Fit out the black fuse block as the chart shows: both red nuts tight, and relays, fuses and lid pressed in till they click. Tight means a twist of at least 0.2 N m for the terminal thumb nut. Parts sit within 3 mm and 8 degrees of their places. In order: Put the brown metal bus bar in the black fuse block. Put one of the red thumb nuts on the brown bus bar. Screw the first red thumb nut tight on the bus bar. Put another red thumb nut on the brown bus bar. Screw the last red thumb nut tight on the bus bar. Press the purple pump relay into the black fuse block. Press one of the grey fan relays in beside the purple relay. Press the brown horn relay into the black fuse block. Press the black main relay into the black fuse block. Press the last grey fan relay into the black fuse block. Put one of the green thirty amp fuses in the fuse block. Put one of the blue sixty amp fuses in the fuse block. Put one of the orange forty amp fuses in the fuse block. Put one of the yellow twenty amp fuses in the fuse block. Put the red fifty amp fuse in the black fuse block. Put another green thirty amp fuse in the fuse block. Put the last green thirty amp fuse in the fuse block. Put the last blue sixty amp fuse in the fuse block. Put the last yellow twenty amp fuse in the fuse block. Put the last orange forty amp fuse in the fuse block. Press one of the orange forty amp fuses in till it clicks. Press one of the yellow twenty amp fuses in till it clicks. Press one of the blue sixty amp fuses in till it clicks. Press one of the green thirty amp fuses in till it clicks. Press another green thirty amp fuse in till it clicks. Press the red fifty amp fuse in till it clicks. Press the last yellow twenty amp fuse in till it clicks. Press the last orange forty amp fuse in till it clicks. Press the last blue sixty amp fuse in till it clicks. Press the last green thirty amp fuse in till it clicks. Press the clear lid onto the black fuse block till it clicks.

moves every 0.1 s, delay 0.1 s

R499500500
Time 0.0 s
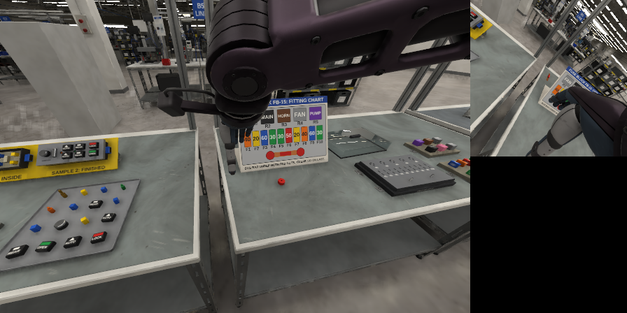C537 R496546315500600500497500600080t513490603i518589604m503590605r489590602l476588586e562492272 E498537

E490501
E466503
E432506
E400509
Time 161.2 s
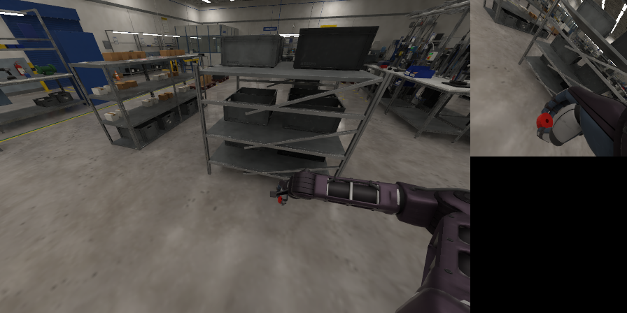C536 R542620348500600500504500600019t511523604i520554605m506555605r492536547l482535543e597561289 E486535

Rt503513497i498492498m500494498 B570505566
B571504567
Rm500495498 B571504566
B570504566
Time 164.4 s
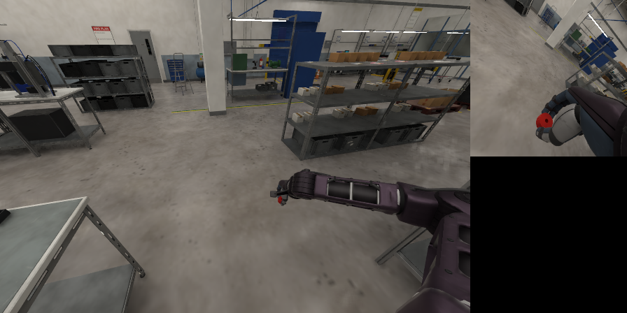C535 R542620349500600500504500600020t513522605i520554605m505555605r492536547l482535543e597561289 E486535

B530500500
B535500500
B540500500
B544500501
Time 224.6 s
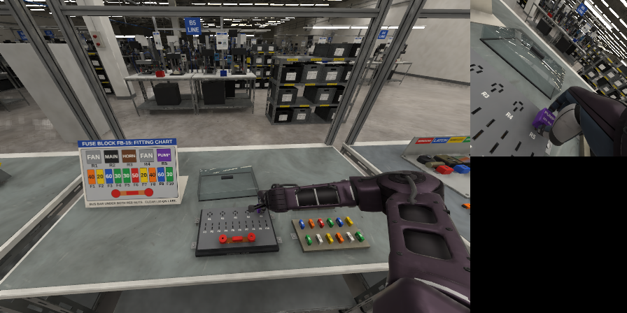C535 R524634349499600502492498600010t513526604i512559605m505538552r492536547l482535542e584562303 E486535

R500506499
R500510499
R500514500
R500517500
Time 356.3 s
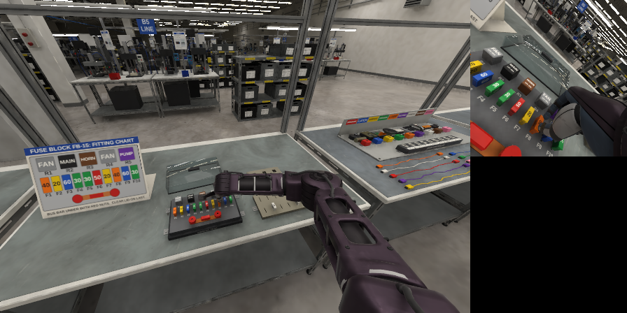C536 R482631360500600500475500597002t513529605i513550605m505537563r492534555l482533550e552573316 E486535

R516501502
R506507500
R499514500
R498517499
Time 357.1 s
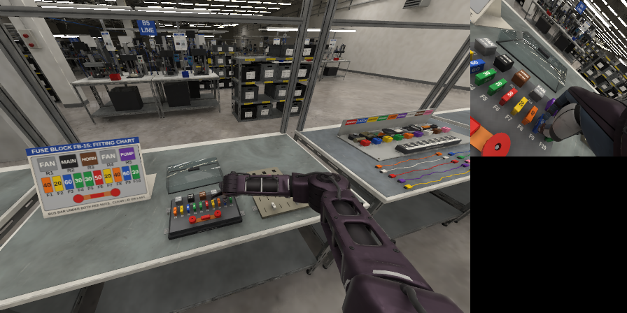C535 R486634362499600500475500597001t513529604i514548604m505537563r492534555l482533550e555574316 E486535

R511487503t502520492i503483493
R520493504t499494502i499505502m500500501r500500501l500500501
R516501502
R506507500
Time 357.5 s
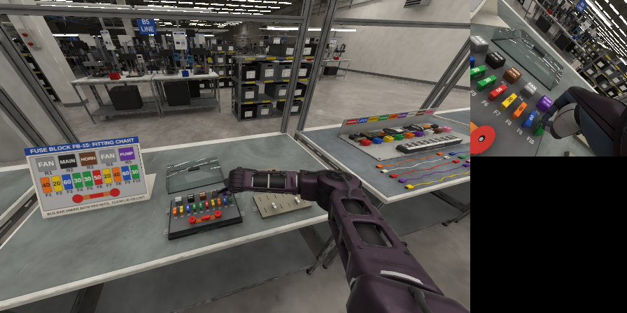C535 R492631363500600500475500597000t512533604i514547604m505537562r492534555l482533549e560572315 E486535

R499514500
R498517499
R500516498t500499500
R501510499t501498500i500503501
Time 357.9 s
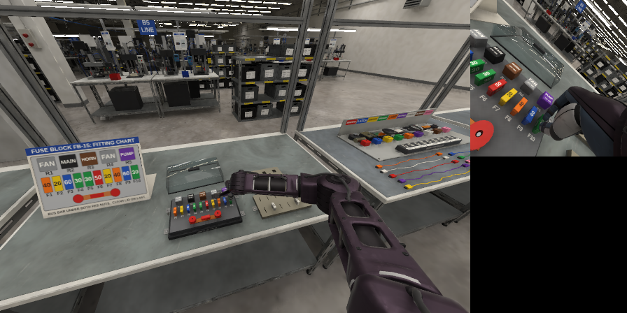C535 R492634364499600501475499597000t512532604i513549605m505537562r492534555l482533550e560574315 E486535

R501500500i500502501e501495501
R500489500t501496501i499502501
R499487499i499502501
Rt500499500i499500500
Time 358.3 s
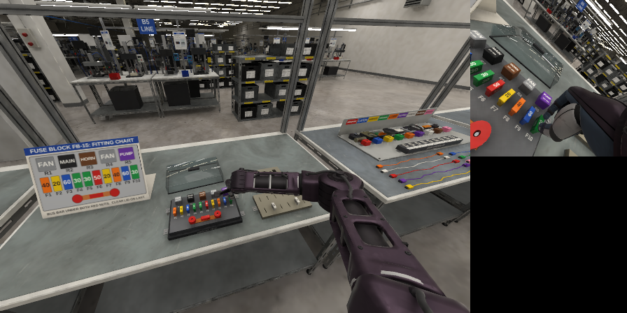C536 R493631363500600500475500597003t513528604i513551606m505537562r492534555l482533550e560571314 E486535

Rt500501500i500499500
hold
R499498499t500495500i500505499
R499493499t500487500i500512499
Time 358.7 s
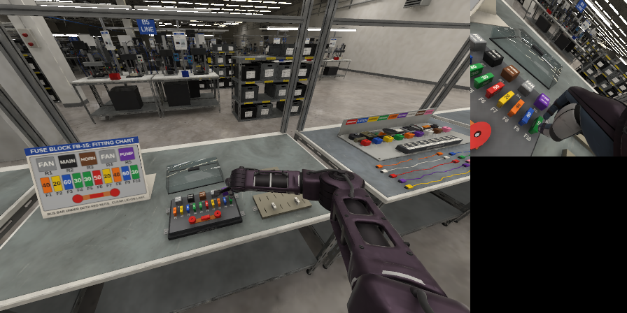C536 R493631363500600500475500597003t513528604i513550606m505537562r492534555l482533550e560571315 E486535

R499486499
R499484499
R499485499
R500491499
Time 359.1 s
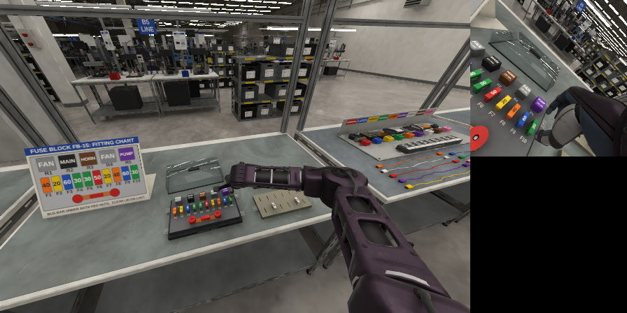C536 R493625363500600500475500597020t513516604i513562605m505537562r492534555l482533550e561569315 E486535

hold
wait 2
Rt500499500i500502501m500500501
Rt500494501i501509502m499500510
Rt500484501i503516502m499510528
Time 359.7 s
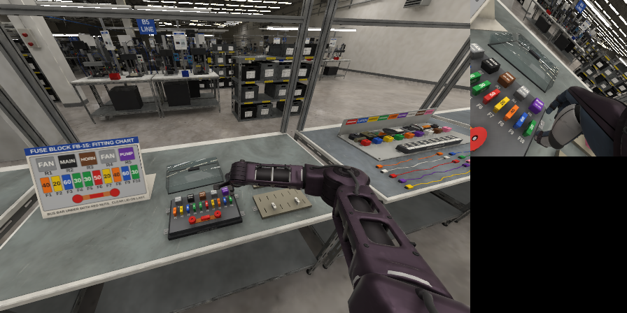C536 R493624363500600500475500597023t513515605i513565606m505536564r492534555l482533550e561568315 E486535

Rt500478500i504522499m499535540
Rt500479498i504518498m500547533
Ri504511497m501543515
Rm501526502
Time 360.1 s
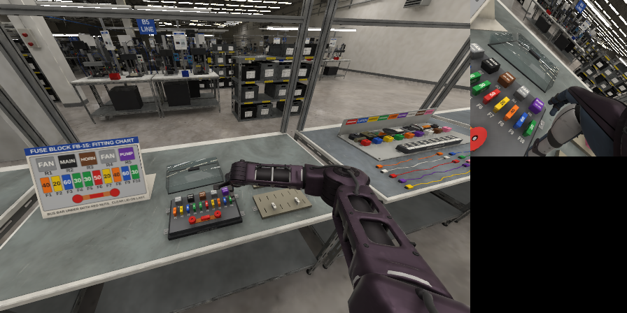C536 R493624363500600500475500597078t513492604i518586605m504579606r492534555l482533550e561568315 E486535

Ri502503499m501511499
hold
B504500503
B514499510
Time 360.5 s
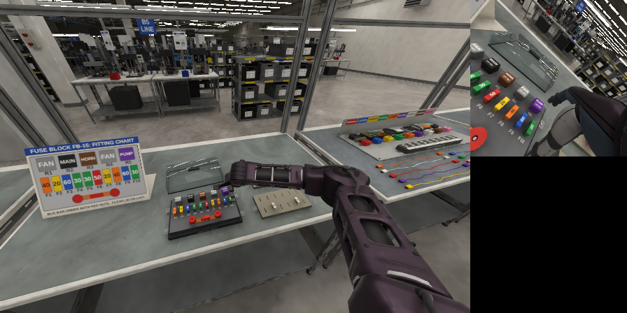C535 R493624364500600500475500597080t513489603i520588605m505590605r492534555l482533550e561568316 E486535

B528498520
B540498529
B548498535
R497502502 B550498537
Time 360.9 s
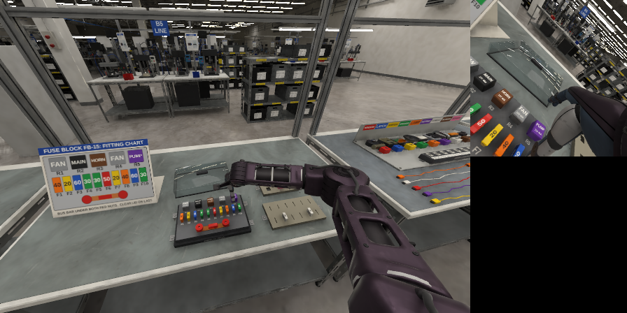C535 R493624364500600500475500597080t513489603i520588605m505590605r492534555l482533550e561568315 E486535

B547498535
B539499529
B528499521
B514499511
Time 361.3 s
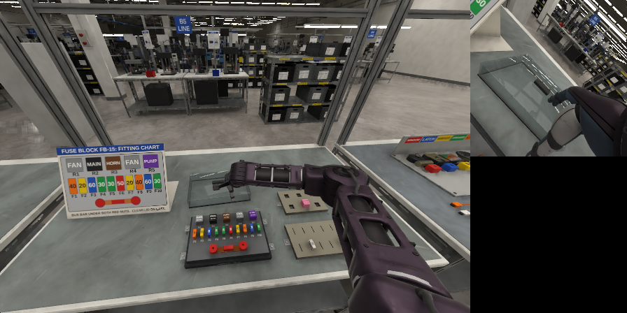C536 R493624362500600500475500597080t513489603i520588605m505590605r492534555l482533550e562568313 E486535

hold
hold
hold
hold
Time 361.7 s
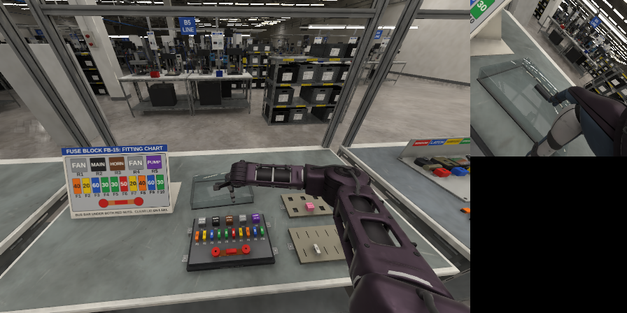C535 R493624363500600500475499597080t513489603i520588605m505590605r492534555l482533550e561568316 E486535

hold
hold
hold
hold
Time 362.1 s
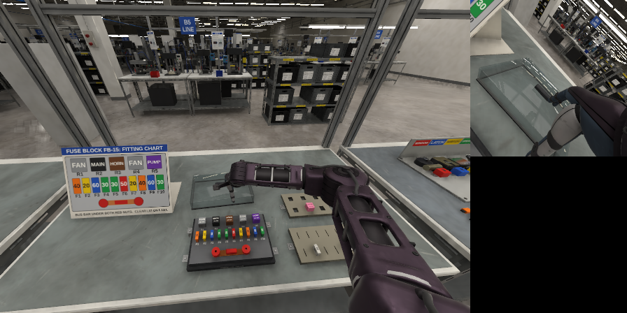C536 R493624363500600500475500597080t513489603i520588605m505590605r492534555l482533550e561568315 E486535

R494499508500502500500t500508501i500491500m500491500
R488499519500503500500t500512501i500488500m500488500
R482500528500504500500t500515501i500488500m500488500
R480500533501506500500t500512500i500489500m500488500
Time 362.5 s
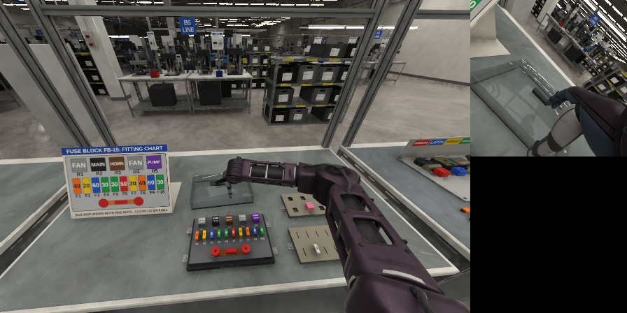C536 R488624371500600500479500598065t513500604i519576605m505579605r492534555l482533550e554569317 E486535

R479502535501506500500t500512500i500487500m500488500
R481506532501506500500t500512500i500488500m500488500
R487512522t500506500i500495500m500495500
R494517510501502500500t500504500i500497500m500495500
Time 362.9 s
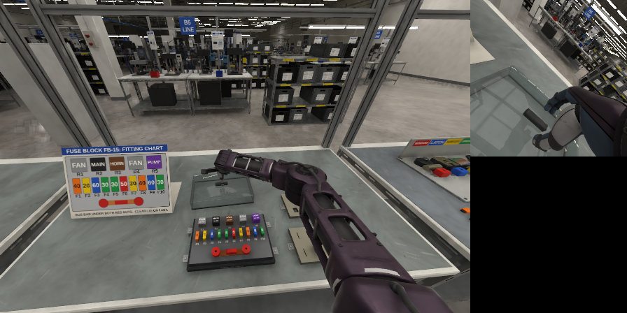C536 R481627384500600500486500599039t513513605i519564605m505566605r492534555l482533550e538571319 E486535

R498511502t500499500i501500500m500499500
R499503499t501510499i500494499m500494499r500500499l500500499
Rt500502500i500499500m500498500r499500500l501500500
R499500499t501515497i499493499m500493498r500500499l500500499
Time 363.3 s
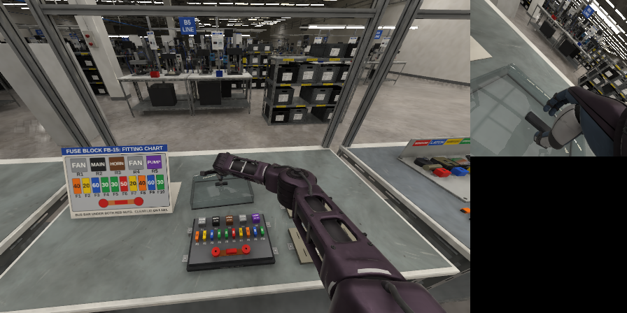C536 R481630385500600500487499599030t513519604i520560605m505562605r492534555l482533550e536573319 E486535

Rt499497500i500502500m500501500r500500501l500500501
hold
Rm500503501
hold
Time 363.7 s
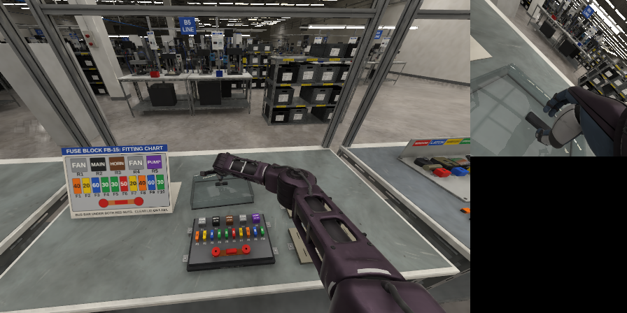C536 R481630385500600501487499599032t512517604i520562605m505562605r492534556l482533550e536573318 E486535

R499499498
hold
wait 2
R500503499
R500508499e497501500
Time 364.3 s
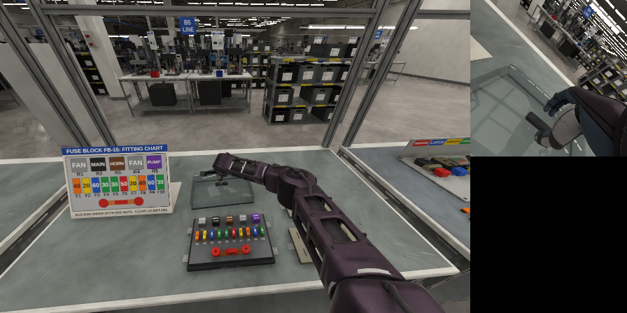C536 R481631385500600501487499599034t512516604i520562605m505563605r492534556l482533550e536574318 E486535

R500510499
R500508499
R500505499
hold
